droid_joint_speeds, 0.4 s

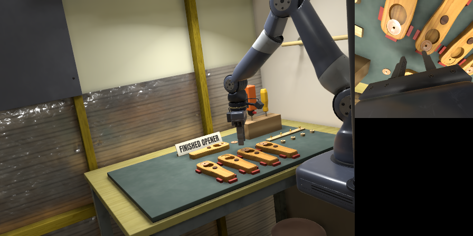R joints -19 34 97 1 49 -28, 449 140 65, 0 1 -100, -73 69 1, 44. Torso joints 519. Base. Camera -534 847 437, 89 -41 -20, -44 -88 -15

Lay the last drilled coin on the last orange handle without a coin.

[0.29, 0.36, -0.67, -0.03, 0.30, -0.24, 0.60, 0.000, 0.000, 0.000, 0.000]
